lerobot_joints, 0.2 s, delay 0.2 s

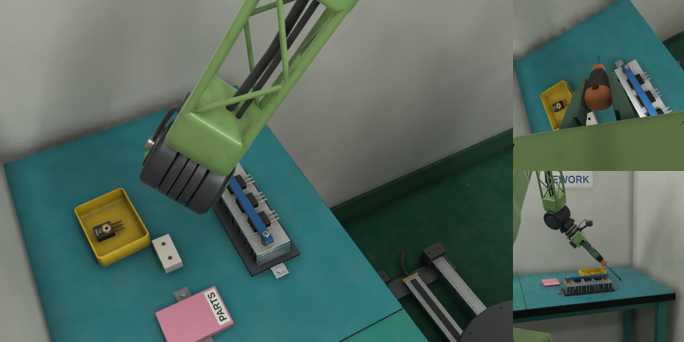R joints -12 39 113 -71 46 -40, 837 -5 128, 26 -64 -72, -93 -38 0, 31. Torso joints 599. Base. Camera 625 533 769, 12 -64 -76, -99 -17 -1
{"j1.pos": -11.9, "j2.pos": 39.0, "j3.pos": 112.7, "j4.pos": -71.1, "j5.pos": 46.1, "j6.pos": -40.3, "grip.pos": 30, "t1.pos": 598.6, "forward.pos": 0.0, "left.pos": 0.0, "turn_left.pos": 0.0}

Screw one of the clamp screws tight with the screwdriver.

{"j1.pos": -10.0, "j2.pos": 32.1, "j3.pos": 112.4, "j4.pos": -61.2, "j5.pos": 42.7, "j6.pos": -59.5, "grip.pos": 1, "t1.pos": 598.6, "forward.pos": 0.0, "left.pos": 0.0, "turn_left.pos": 0.0}
